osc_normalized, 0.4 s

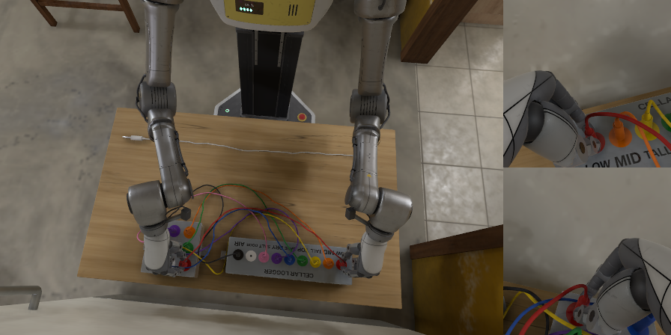R 722 -170 90, 8 33 -94, 99 -17 2, 0, tips 17 40 133, 18 64 136, 7 48 68, -11 46 60. L 678 267 65, 8 -32 -94, -98 -17 -2, 0, tips 17 -41 133, 17 -62 135, 7 -49 68, -11 -47 60. Base. Camera 748 27 1045, -31 -4 -95, -10 99 -1

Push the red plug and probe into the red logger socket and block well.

[0.023, 0.003, 0.108, 0.000, 0.000, 0.000, 1.00, 0.000, 0.000, 0.000, 0.000, 0.000, 0.000, 0.000, 0.000, 0.000, 0.000, 0.000, 0.000, 0.020, -0.005, 0.089, 0.000, 0.000, 0.000, 0.99, 0.000, 0.000, 0.000, 0.000, 0.000, 0.000, 0.000, 0.000, 0.000, 0.000, 0.000, 0.000, 0.000, 0.000, 0.000]
